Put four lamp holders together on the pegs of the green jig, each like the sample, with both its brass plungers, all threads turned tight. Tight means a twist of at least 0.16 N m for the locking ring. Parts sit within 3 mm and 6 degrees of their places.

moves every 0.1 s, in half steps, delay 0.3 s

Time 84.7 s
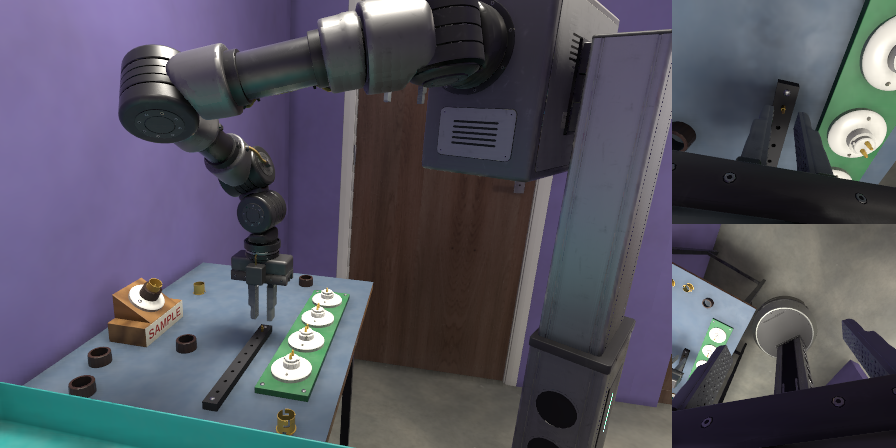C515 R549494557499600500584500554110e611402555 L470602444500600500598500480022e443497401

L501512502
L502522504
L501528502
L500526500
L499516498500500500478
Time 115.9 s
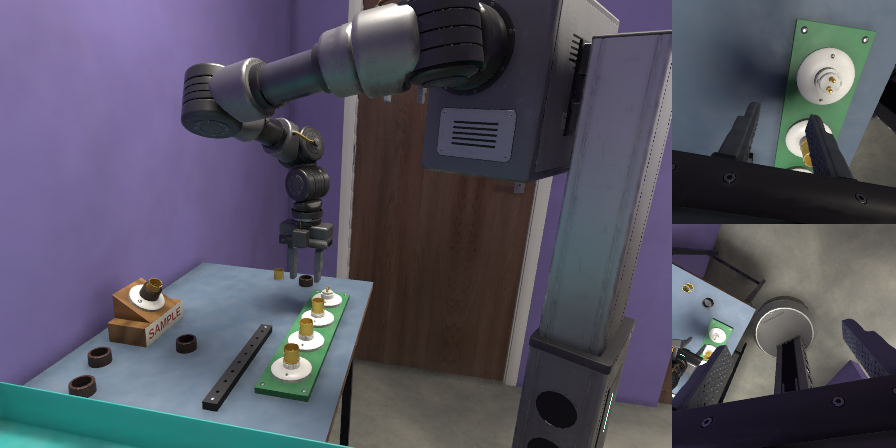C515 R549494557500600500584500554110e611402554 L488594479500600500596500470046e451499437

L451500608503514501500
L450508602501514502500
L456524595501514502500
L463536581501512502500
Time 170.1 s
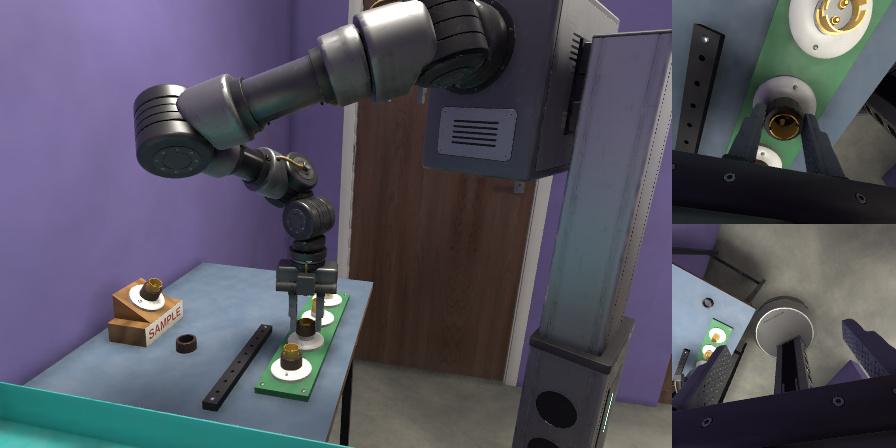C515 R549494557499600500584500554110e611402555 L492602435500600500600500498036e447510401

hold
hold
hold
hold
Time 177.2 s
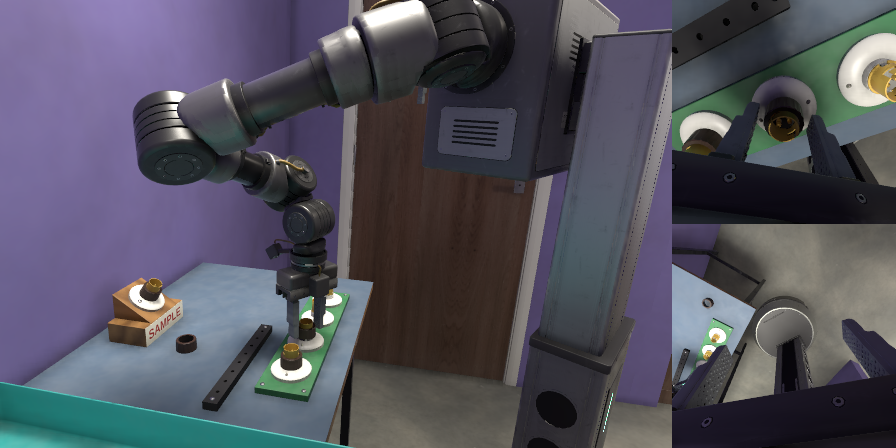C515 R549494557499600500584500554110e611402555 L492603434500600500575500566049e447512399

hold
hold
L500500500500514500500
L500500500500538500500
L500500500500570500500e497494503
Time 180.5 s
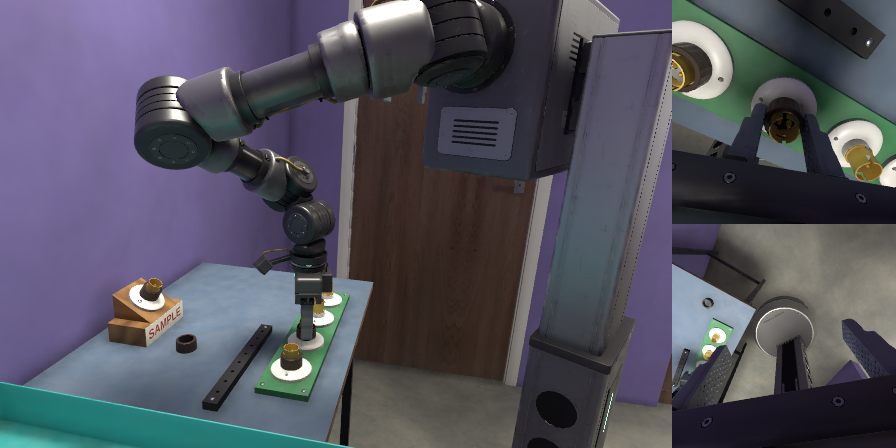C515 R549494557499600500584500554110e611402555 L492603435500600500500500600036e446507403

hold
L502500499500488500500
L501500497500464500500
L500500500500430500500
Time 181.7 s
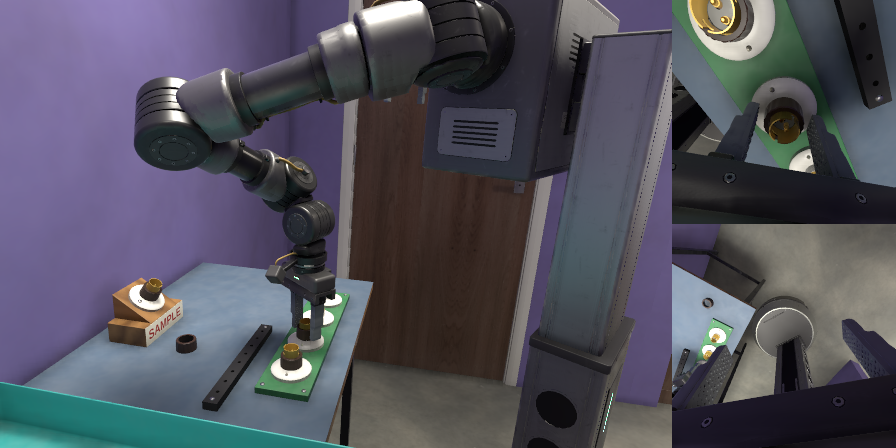C515 R549494557499600500584500554110e611402555 L492604435500600500428500570049e446507403

L502500499500370500500
L502500499500370500500e502504499
L500500500500370500500
L498500501500372500500
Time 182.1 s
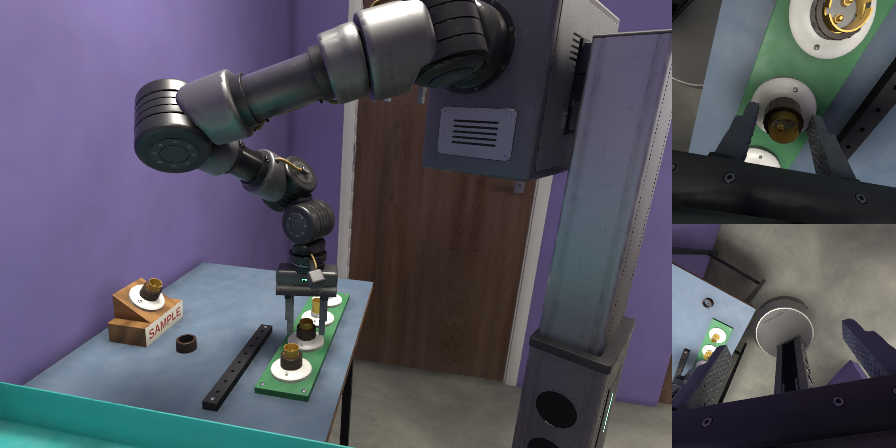C515 R549494557499600500584500554110e611402555 L492603435500600500401500489049e446508402

L500500500498370501500
L500500500498370501500e501504502
L502500499500370500500
L500500500500370500500
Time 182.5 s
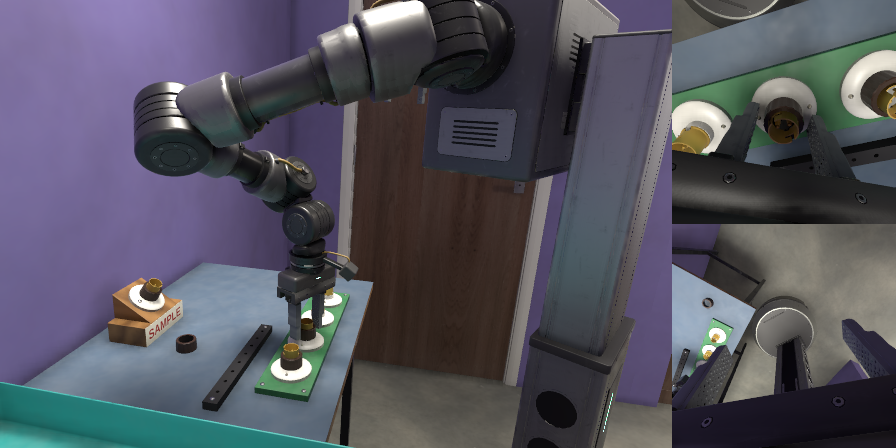C515 R549494557499600500584500554110e611402555 L492603434500600500445501417049e446509401

L502500499500370500500e502502499
L500500500500370500500
L500500500500370500500
L500500500500372500500
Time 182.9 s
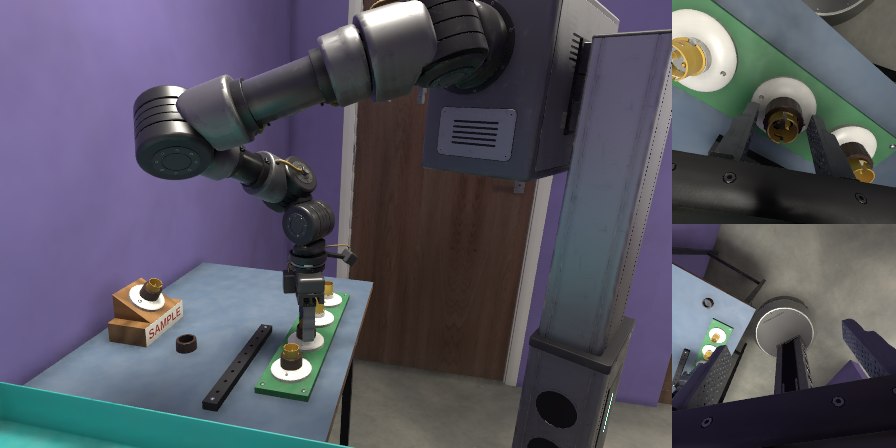C515 R549494557499600500584500554110e611402555 L492603434500600500530500405049e447510400

L500500500500370500500e501502502
L500500500500370500500
L500498500500370500500
L500498500500384500500
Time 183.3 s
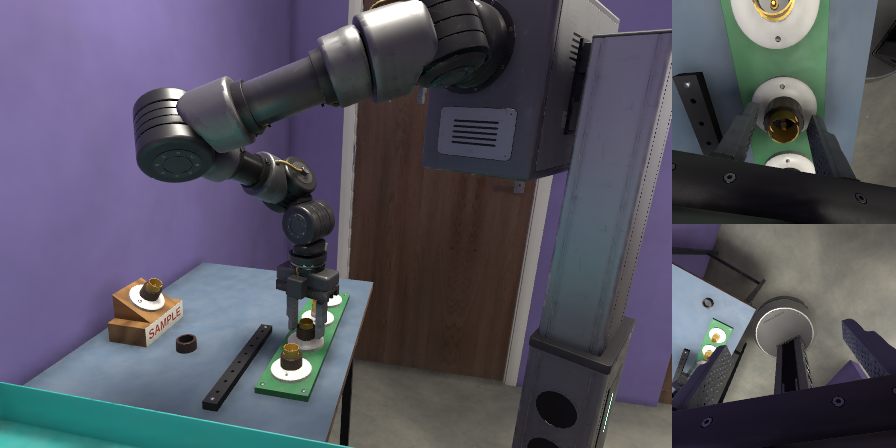C515 R549494557499600500584500554110e611402555 L492604434500600500592500462049e447511399

L502500499499408498500
L500500500500440500500
L500500500500470500500
hold
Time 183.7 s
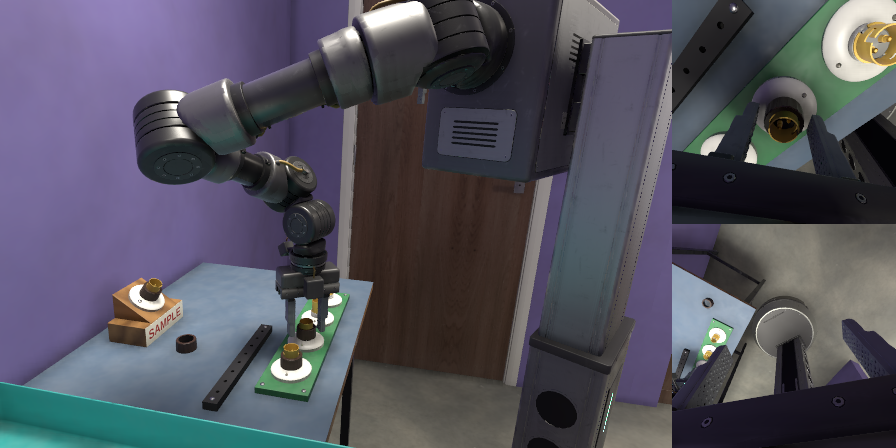C515 R549494557499600500584500554110e611402554 L492603434500600500589500545049e447512399

hold
L500500500500500500460
L500500500500500500460
L500500500500500500460
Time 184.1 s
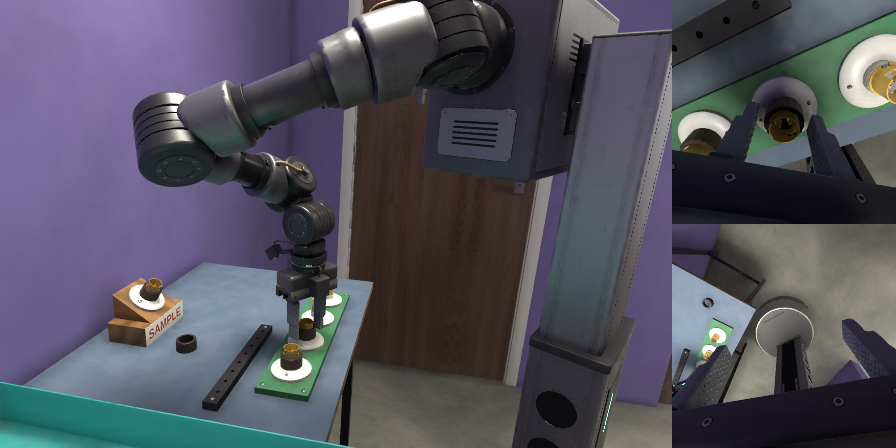C515 R549494557499600500584500554110e611402554 L492603434500600500574500568049e448512398

hold
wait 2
L500500500500500500461
hold
L500500500500504500500
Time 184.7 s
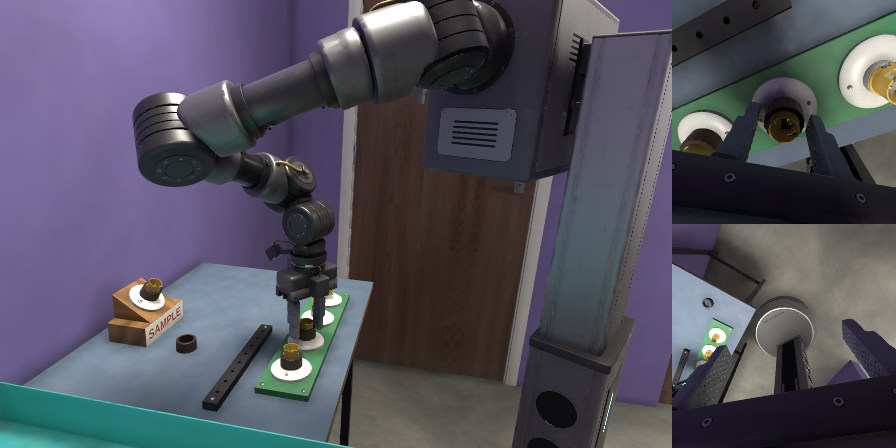C515 R549494557499600500584500554110e611402554 L492603434500600500574500568039e448512398

L500500500500524500500
L500500500500552500500
L500500500500586500500e498492505
L500500500500612500500
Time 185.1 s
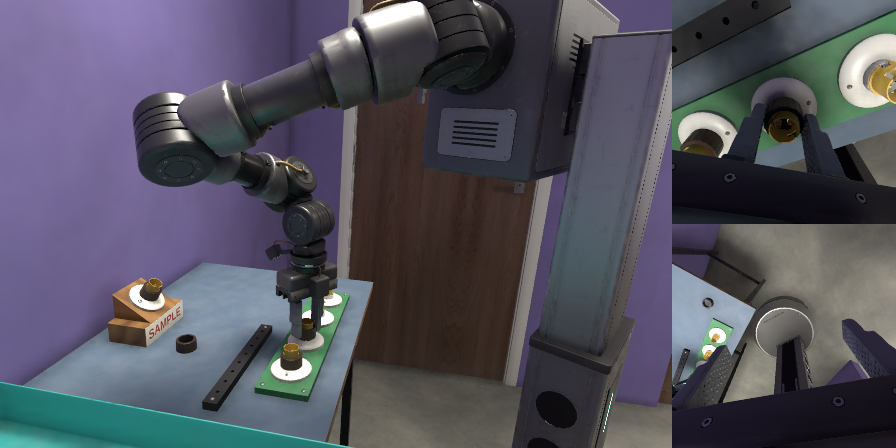C515 R549494557499600500584500554110e611402554 L492603434500600500575500566036e448512398

L500500500500626500500
L500500500500628500500
L500500500500630500500e497494508
L500500500500632500500
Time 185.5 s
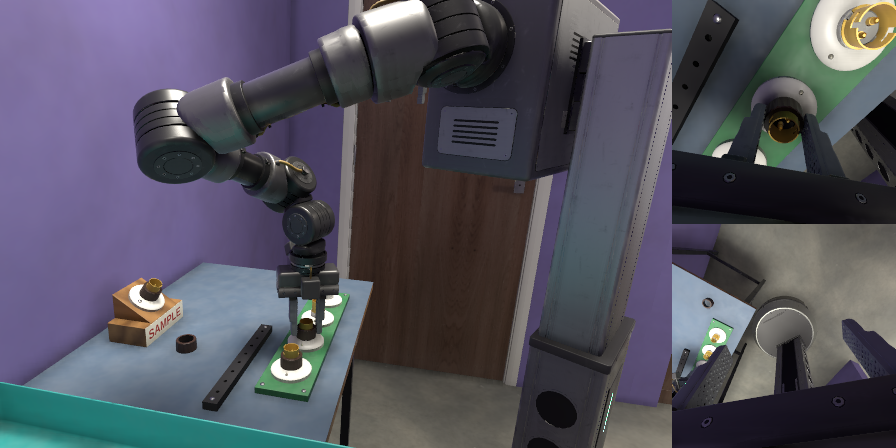C515 R549494557499600500584500554110e611402555 L492604434500600500599500511036e447511399

L500500500500630500500
L500500500500632500500
L500500500500630500500e499494507
L500500500500630500500
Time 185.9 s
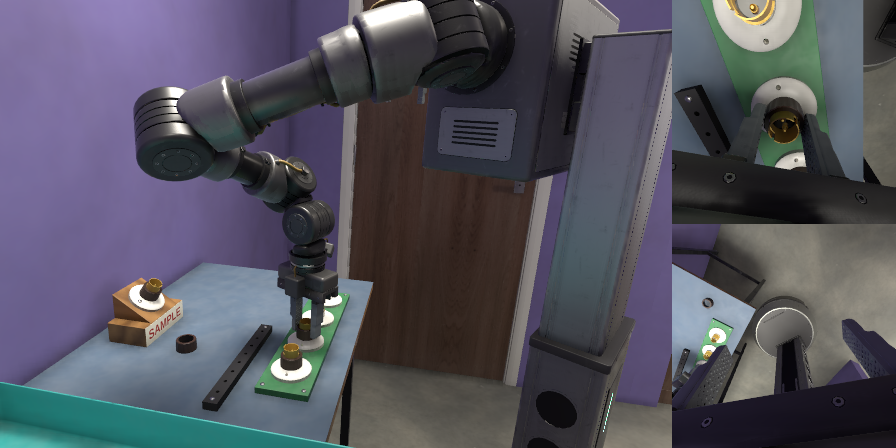C515 R549494557499600500584500554110e611402555 L492604434500600500572500431036e447510400

L500500500500632500500
L500500500500630500500
L500500500500630500500e496494506
L500500500500630500500
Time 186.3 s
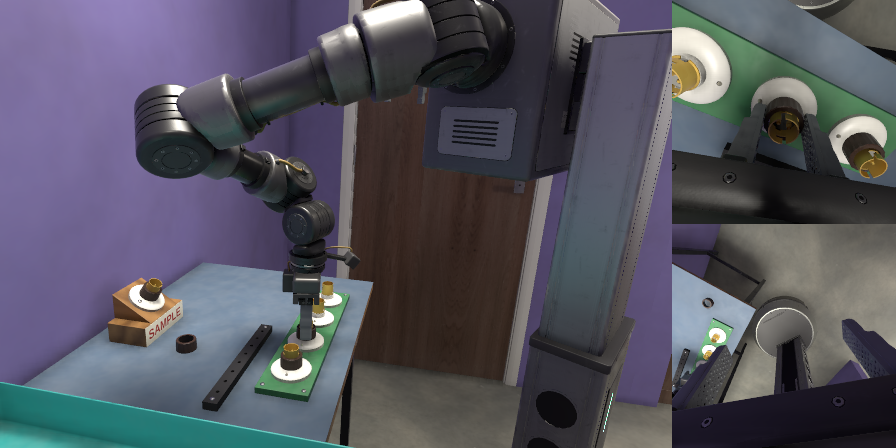C515 R549494557499600500584500554110e611402555 L492604435500600500492500400036e447510401

L500500500500630500500
L500500500500630500500e498494505
L500500500500630500500
L500500500500630500500
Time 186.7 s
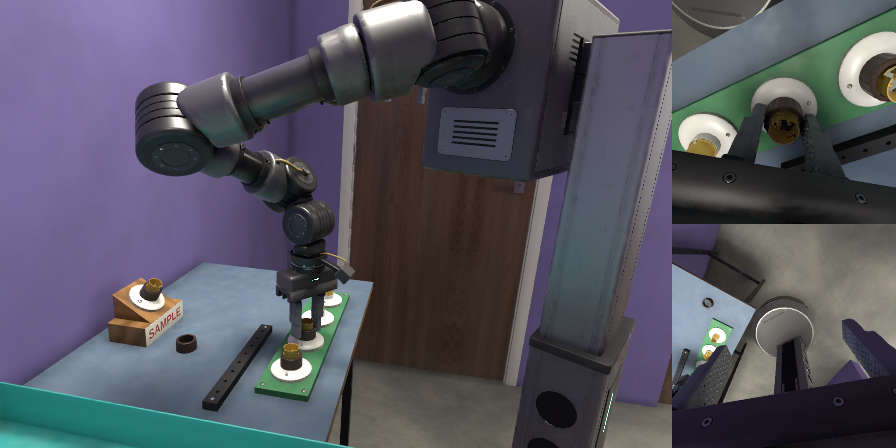C515 R549494557499600500584500554110e611402555 L492604435500600500418500443036e446509402

L500500500500630500500
L500500500500630500500e495492504
L500500500500630500500
L500500500500630500500
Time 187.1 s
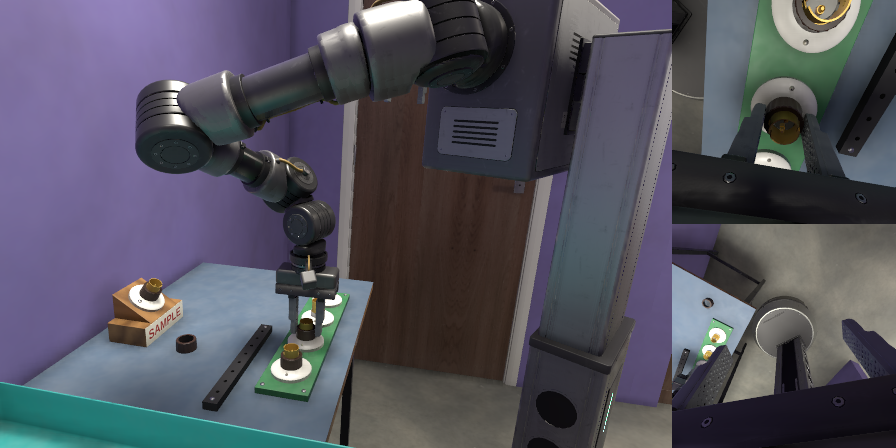C515 R549494557499600500584500554110e611402555 L492604435500600500404500527036e446508403

L500500500500630500500
L500500500500626500500e498494505
L500500500500604500500
L500500500500578500513
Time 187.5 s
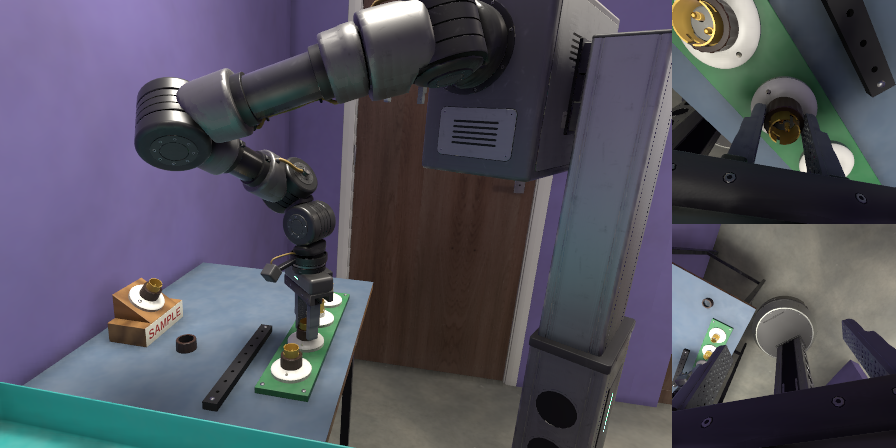C515 R549494557499600500584500554110e611402555 L492604435500600500459500591036e446507403

L499500498500544500500
L499500498500518500500
hold
L502500499500496500500
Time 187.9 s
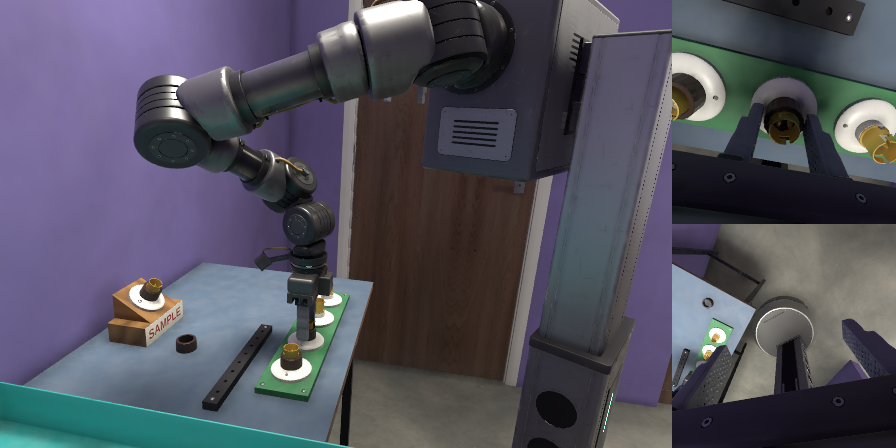C515 R549494557499600500584500554110e611402555 L492604435500600500523500597048e446506404

L502498499500476500500
L500498500500450500500
L500500500500416500500
L500502500500392500500e501502502
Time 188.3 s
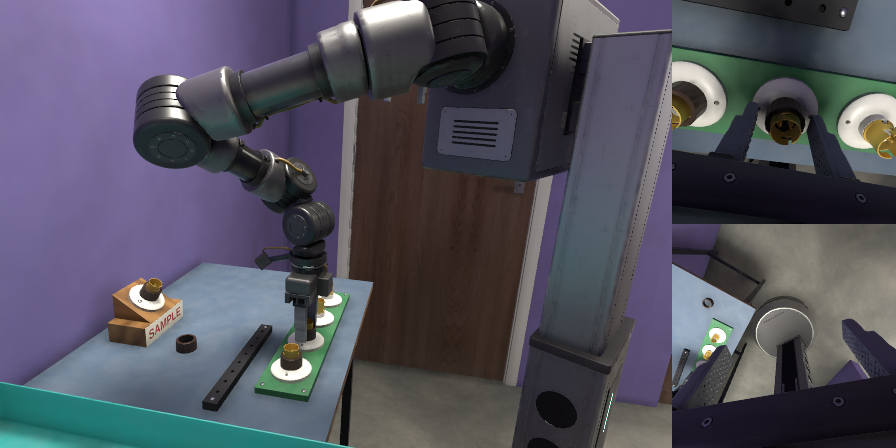C515 R549494557499600500584500554110e611402555 L492604434500600500525500597049e446506404

L500500500500378500500
L499498503500376500500
L500500500500374500500
L500500500500374500500
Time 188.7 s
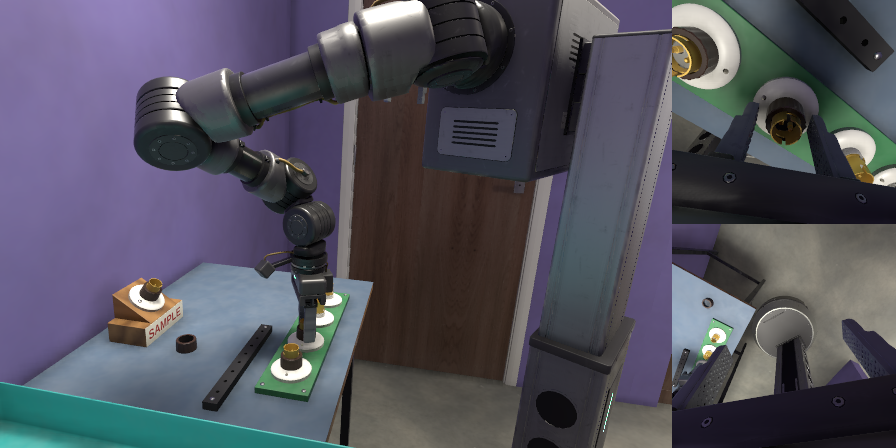C515 R549494557499600500584500554110e611402555 L492604434500600500467500594049e446507403

L499500498500374500500e501502497
L500500500500374500500
L500500500500374500500
L503500501500374500500
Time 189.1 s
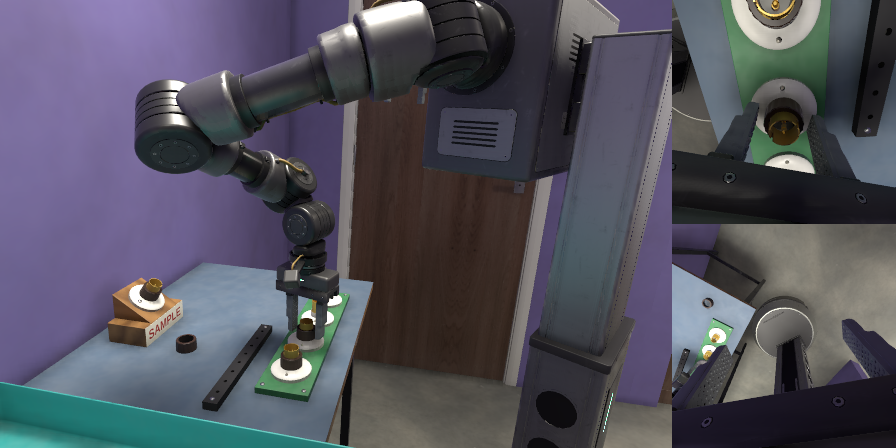C515 R549494557499600500584500554110e611402554 L492604434500600500407500538049e446508402

L502500499500374500500e502502499
L500500500500376500500
L498498501500376500500
L500500500500374500500
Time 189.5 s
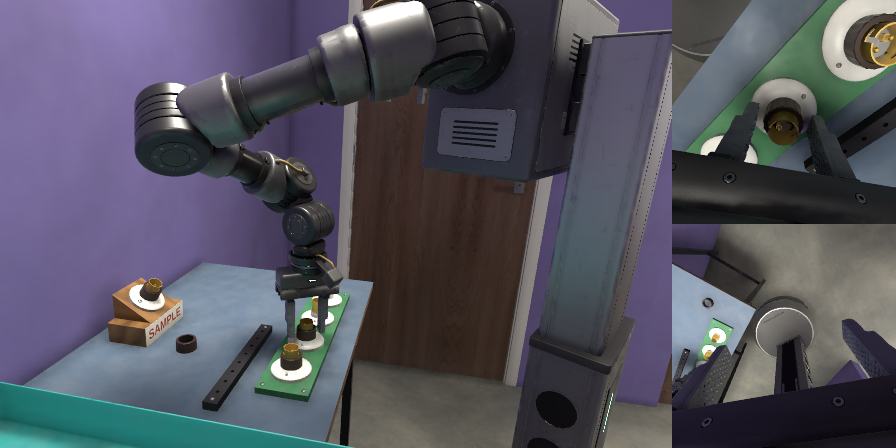C515 R549494557499600500584500554110e611402554 L493604434500600500411500454049e446509401

L500500500500374500500
L502500499500378500500e501502502
L500500500500398500500
L500500500498424501500
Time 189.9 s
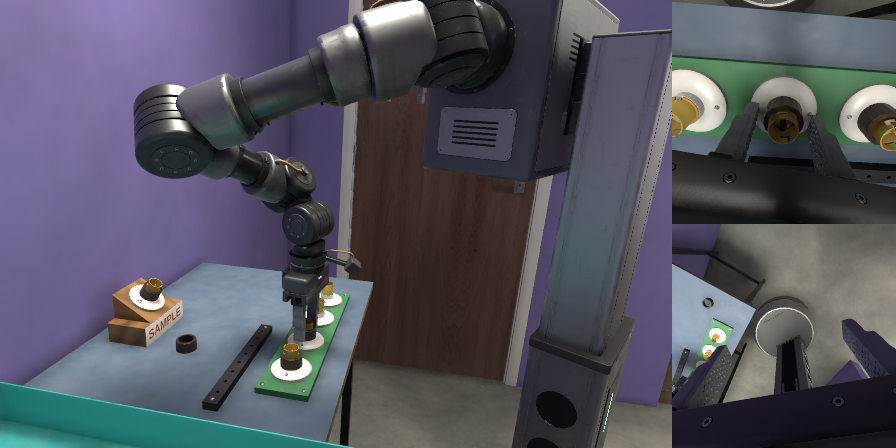C515 R549494557499600500584500554110e611402555 L492604434500600500476500403049e447509400

L500500500500458500500
L501500502500484500500
hold
L500500500
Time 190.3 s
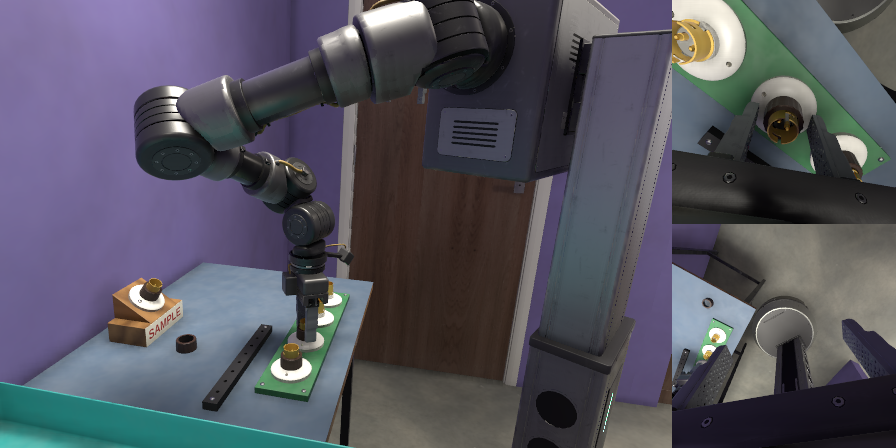C515 R549494557499600500584500554110e611402554 L492604434500600500538500407049e447510400

hold
L500498500500500500460
L500498500500500500460
L500500500500500500460
L502500499500500500463
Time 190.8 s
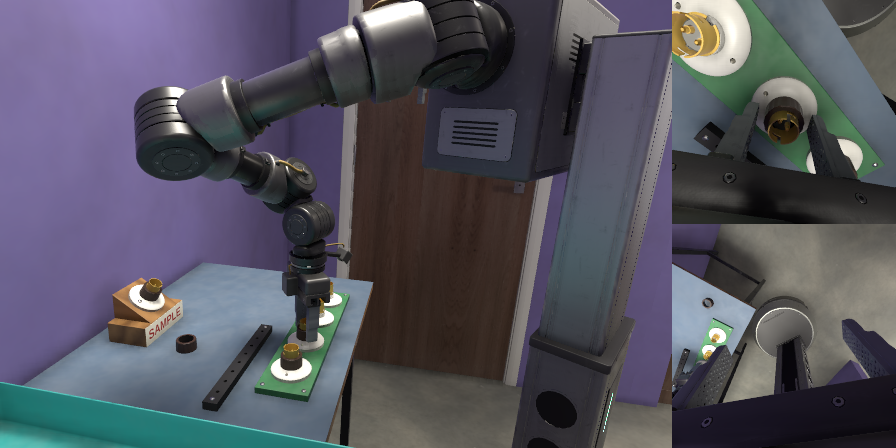C515 R549494557499600500584500554110e611402554 L492604435500600500541500409049e447510400

hold
hold
L500500500500510500500
L500500500500530500500
L500500500500556500500
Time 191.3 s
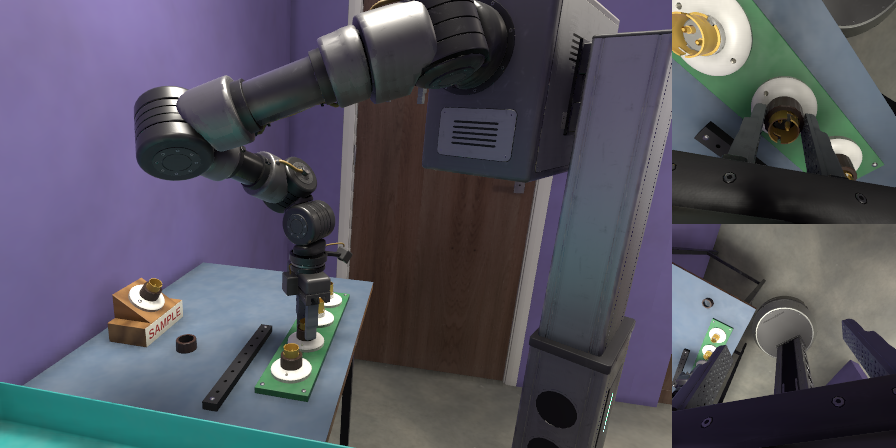C515 R549494557499600500584500554110e611402554 L492604435500600500541500409036e447510400

L500500500500580500500
L502500499500596500500
L502500499500602500500e498494505
L502500499500602500500
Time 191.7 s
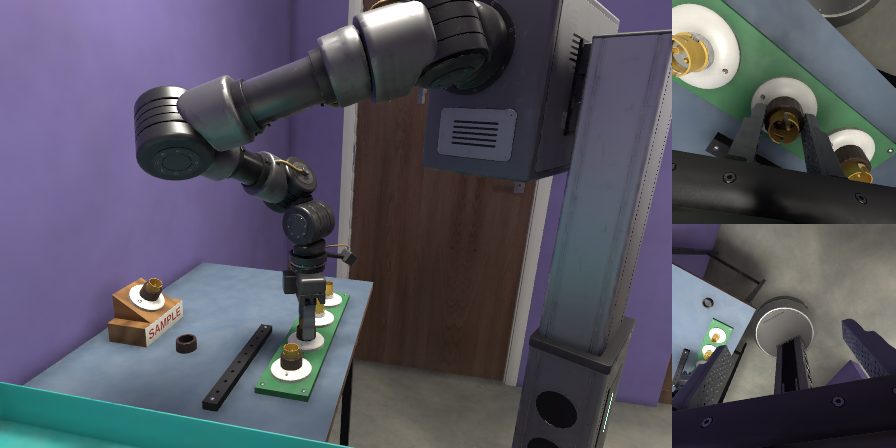C515 R549494557499600500584500554110e611402554 L492604435500600500516500401036e447510400

L500500500500602500500
L500500500500602500500
L500500500500604500500e498494505
L500500500500604500500
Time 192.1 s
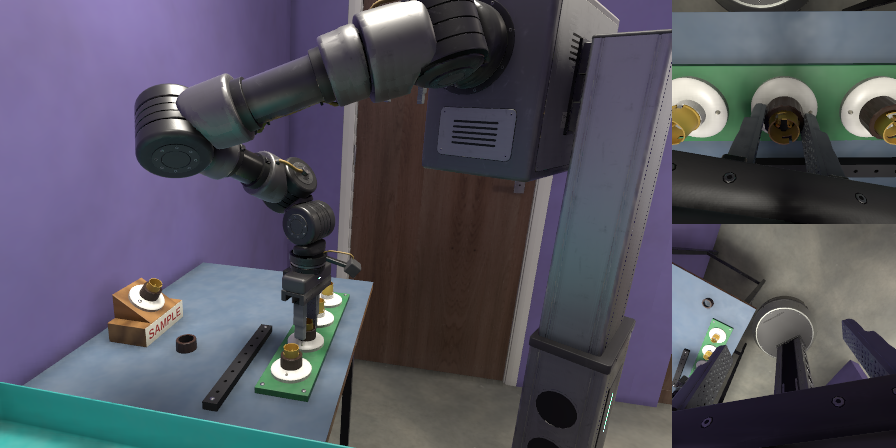C515 R549494557500600500584500554110e611402555 L492604435500600500451500413036e447509401

L500500500500602500500
L500500500500588500500
L500500500500566500500
L500500500500546500500
